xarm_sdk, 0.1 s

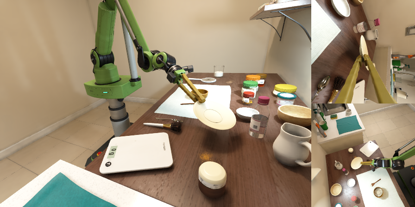R 361 760 120, 48 72 -50, 28 42 87, 1. Camera 900 858 357, -81 -43 -40, -43 90 -10
arm.set_servo_cartesian([360.8, 759.8, 120.3, 120.0, 0.3, 146.1])
arm.set_gripper_position(12)

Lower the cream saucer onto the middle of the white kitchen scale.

arm.set_servo_cartesian([369.1, 750.4, 120.7, 120.0, 0.2, 145.1])
arm.set_gripper_position(0)
